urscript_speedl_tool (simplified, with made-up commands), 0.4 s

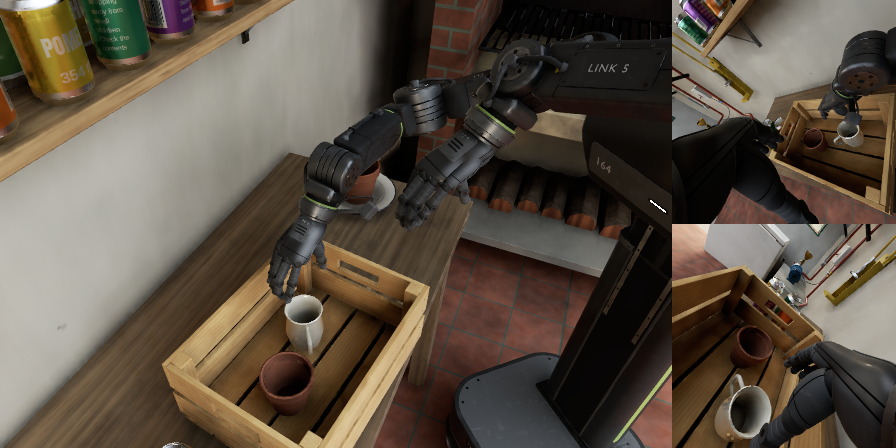R -54 644 590, -1 100 0, -62 0 -78, 81, tips 13 -9 104, 17 88 105, 3 88 105, -11 88 103, -24 86 87. L 134 438 537, 0 100 0, 93 0 37, 81, tips 13 10 103, 18 -89 104, 3 -90 105, -11 -90 102, -24 -88 86. Camera 821, 0 66 75, 100 0 0

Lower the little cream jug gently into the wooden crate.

right: speedl(in_tool([0.048, -0.120, -0.108, 0.00, 0.00, 0.00]), a=5)
right: rq_move(0)
right: set_thumb([0.000, 0.000, 0.000])
right: set_index([0.000, 0.000, 0.000])
right: set_middle([0.000, 0.000, 0.000])
right: set_ring([0.000, 0.000, 0.000])
right: set_little([0.000, 0.000, 0.000])
left: speedl(in_tool([0.000, 0.000, 0.000, 0.00, 0.00, 0.00]), a=5)
left: rq_move(0)
left: set_thumb([0.000, 0.000, 0.000])
left: set_index([0.000, 0.000, 0.000])
left: set_middle([0.000, 0.000, 0.000])
left: set_ring([0.000, 0.000, 0.000])
left: set_little([0.000, 0.000, 0.000])
